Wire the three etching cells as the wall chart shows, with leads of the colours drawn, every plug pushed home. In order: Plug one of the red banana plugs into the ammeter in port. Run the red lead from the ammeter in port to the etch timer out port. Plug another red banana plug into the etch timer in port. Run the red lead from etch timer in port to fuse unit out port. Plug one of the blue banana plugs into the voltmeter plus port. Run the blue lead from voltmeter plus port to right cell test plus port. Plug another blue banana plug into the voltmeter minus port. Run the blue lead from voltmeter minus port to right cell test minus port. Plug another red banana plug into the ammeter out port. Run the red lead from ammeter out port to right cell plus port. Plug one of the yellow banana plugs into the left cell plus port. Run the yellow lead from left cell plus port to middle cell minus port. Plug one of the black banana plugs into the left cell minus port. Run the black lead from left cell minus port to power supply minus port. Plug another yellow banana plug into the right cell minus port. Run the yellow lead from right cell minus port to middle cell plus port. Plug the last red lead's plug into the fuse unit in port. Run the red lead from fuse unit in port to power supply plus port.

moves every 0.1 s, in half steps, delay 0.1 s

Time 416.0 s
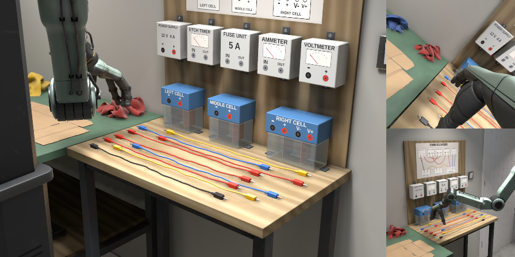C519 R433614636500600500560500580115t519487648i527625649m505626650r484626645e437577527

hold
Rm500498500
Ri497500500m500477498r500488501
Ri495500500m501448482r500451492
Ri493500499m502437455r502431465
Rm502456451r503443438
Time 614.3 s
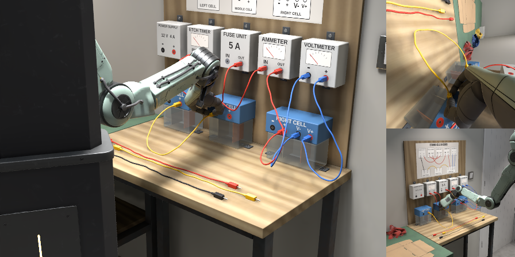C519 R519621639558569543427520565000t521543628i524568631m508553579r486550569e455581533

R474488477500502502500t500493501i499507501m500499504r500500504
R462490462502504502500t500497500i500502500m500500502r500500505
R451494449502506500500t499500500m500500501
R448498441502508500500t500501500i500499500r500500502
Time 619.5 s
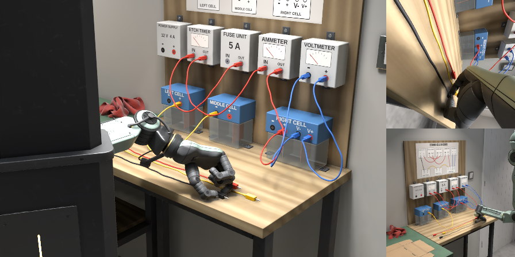C519 R521645543545569444580495559000t522543628i524571631m508553589r486549579e418592489

Rt502514493m500500496r500500496
R494508497t502515492m500500496r500500497
R492510497i495486492m500500496r500500497
R487498507494496503500t504516491m500500496r500501497
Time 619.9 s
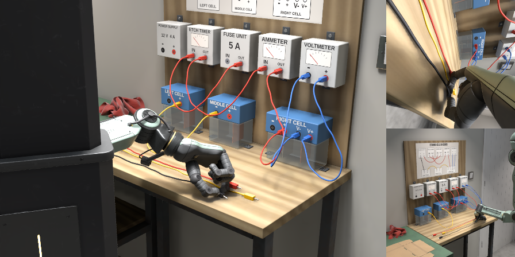C519 R522643543546570445581494559000t521544628i534567629m508553583r486549574e418592489

R482474522492490503500i494486492m500500496r500501497
R475454548490480501500t504515492i496486492m500500496r500501497
R462454575490470499500t503511495i496489494m500500497r500501497
R455462590490464499500i494490495m500501497r500501497
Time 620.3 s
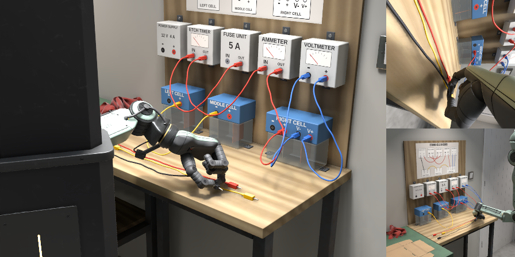C519 R518638549549568446576498566000t521544628i533568630m508553578r486550570e418592489

R454468596488462499500t504512494i494489494r500501498
R454472598488460499500t504514493i500485491r500501499
R452476598490460501500t504516492i503482489
R450480598490460501500t504517491i503482488
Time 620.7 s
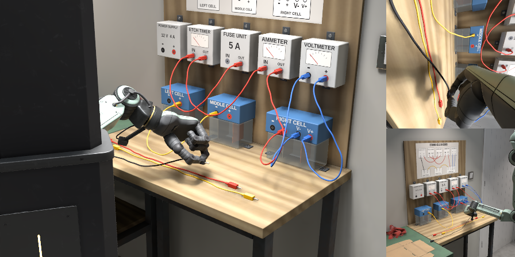C519 R508631570564563456554503584000t520544628i525569631m508554575r486551568e421593490

R448482597490458501500t504517491
R448482597490456501500t503517491i504481488
R446484595490456503500
R445482593489454505500
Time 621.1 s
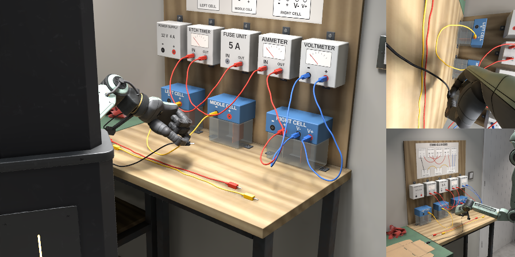C519 R499627589575560470529510595000t520544628i524569631m508554575r486552567e423593496

R445480591489452505500
R445480591490450503500
R445480593490450503500
R446484595490452503500
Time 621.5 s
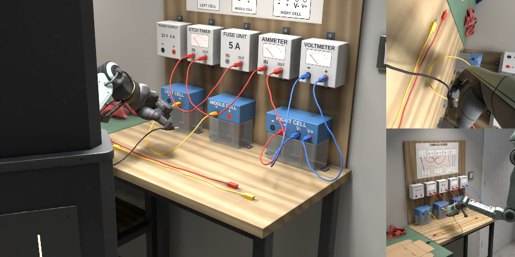C519 R485622613580559495490521597000t519544628i525569631m508554575r486552567e425593505

R452490596490454503500t503516491i504481487
R460496601490454501500
R470500604488454501500
R478502604488456501500
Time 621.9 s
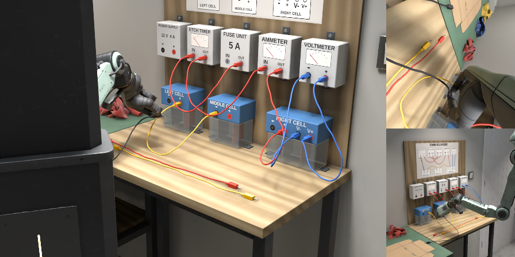C519 R475620635578560518458529586000t518544628i524569631m508554575r486552567e428590519

R488504605490460501500
R498504596492466501500t502516492
R510502579494476501500
R516500560496484502500
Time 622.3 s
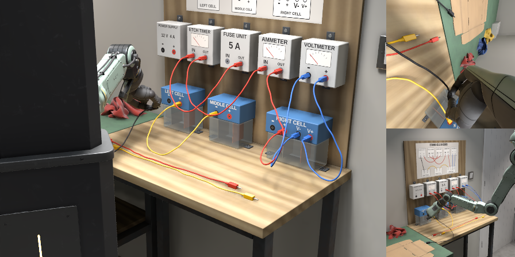C519 R471621658571562534435536567000t518544628i524569631m508554575r486552567e433583538

R518500540
R516500522500496502500i504480486
R507498509
Rt501512494i503484489
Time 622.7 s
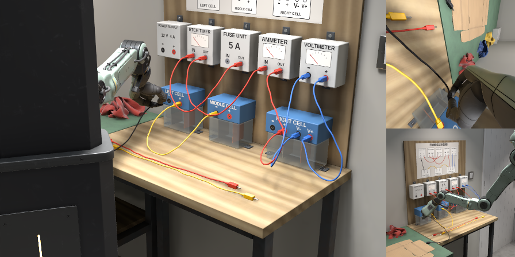C519 R474622668568563538430538561000t517544628i524569631m508554575r486552567e437578548

Rt502508496i501489493m500501499r500501499
Rt504506497i500492495m500501500
hold
Rm500500501r500499500
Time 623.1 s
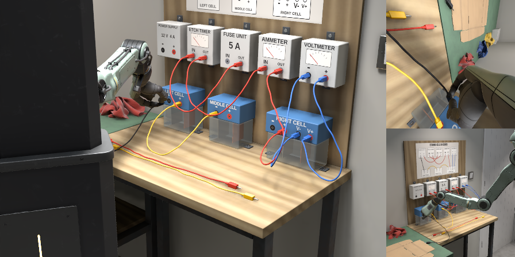C519 R475621668567563538430537561000t515543628i526567631m508554575r486552567e437578548

hold
hold
hold
R498500498500502498500
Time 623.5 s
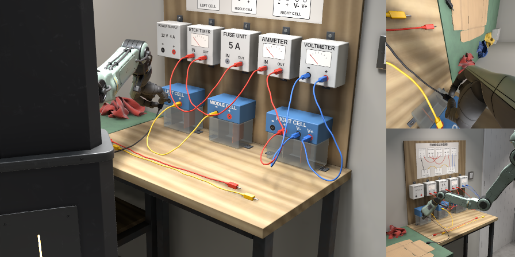C519 R475621668567563538430537561000t519542629i526567630m508554575r486552567e437578548

R494500495502506498500
R493498493502508498500
R493496493502508498500
hold
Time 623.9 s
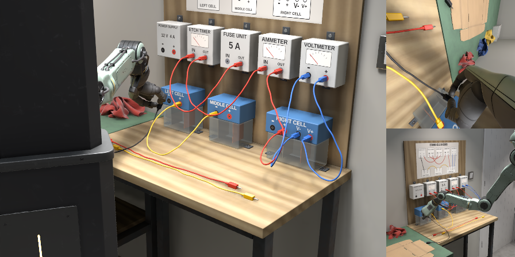C519 R474621667570562536433537564000t519542629i526567630m508554575r486552567e436578547

R502500502500502500500
R505500507
R505500507
R506500505t501509496i500493496
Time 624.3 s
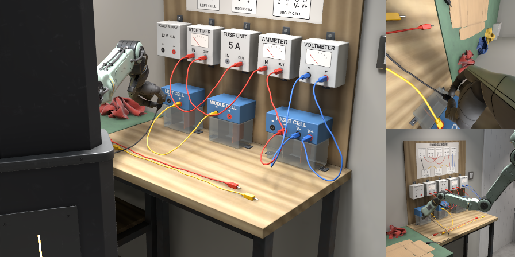C519 R474621668570562535434537566000t519542629i526567630m508554575r486552567e436578547

R506498505
R504498504
R503500506
R505500507
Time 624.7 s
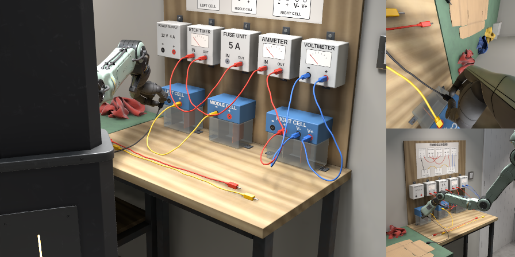C519 R475621669570562535434537566000t518542629i525567630m508554575r486552567e436578549

R505500507
R504500504
hold
hold
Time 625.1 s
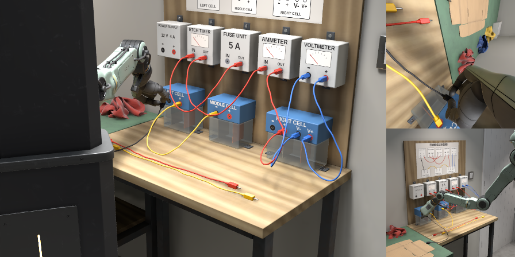C519 R476621670570562535434537566000t518542629i525567630m508554575r486552567e437577550

hold
R502500500t503513494i502489494r500500501
R504500502500498500500t503514493i502488493
R504500504t503515493i503487493
R504500504500498500500t503515492
R506498505500498498500t502515492i500488494
